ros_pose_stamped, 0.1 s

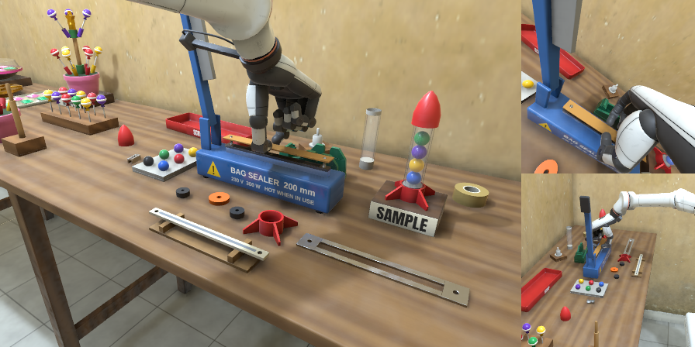R 648 -297 89, 0 -1 -100, 100 -5 0, 8, tips 24 44 155, 26 84 157, 9 62 97, -14 58 86, -30 54 78. Base. Camera 59 -600 344, 79 45 -42, 49 -87 0
pose: {position: {x: 0.6479, y: -0.2967, z: 0.0887}, orientation: {x: 0.726, y: 0.688, z: -0.002, w: 0.002}}
gripper: {position: 0.0075}
thumb: {thumb_x: 0.0243, thumb_y: 0.0441, thumb_z: 0.1549}
index: {index_x: 0.0257, index_y: 0.0836, index_z: 0.1567}
middle: {middle_x: 0.0092, middle_y: 0.0623, middle_z: 0.0972}
ring: {ring_x: -0.0144, ring_y: 0.0581, ring_z: 0.0864}
little: {little_x: -0.0297, little_y: 0.0544, little_z: 0.0776}
base: {forward: 0.0000, left: 0.0000, turn_left: 0.000}

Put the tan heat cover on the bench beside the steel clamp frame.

pose: {position: {x: 0.6480, y: -0.2965, z: 0.0946}, orientation: {x: 0.726, y: 0.688, z: -0.002, w: 0.002}}
gripper: {position: 0.0000}
thumb: {thumb_x: 0.0244, thumb_y: 0.0484, thumb_z: 0.1534}
index: {index_x: 0.0256, index_y: 0.0798, index_z: 0.1553}
middle: {middle_x: 0.0092, middle_y: 0.0623, middle_z: 0.0971}
ring: {ring_x: -0.0146, ring_y: 0.0584, ring_z: 0.0864}
little: {little_x: -0.0286, little_y: 0.0547, little_z: 0.0770}
base: {forward: 0.0000, left: -0.0001, turn_left: 0.000}
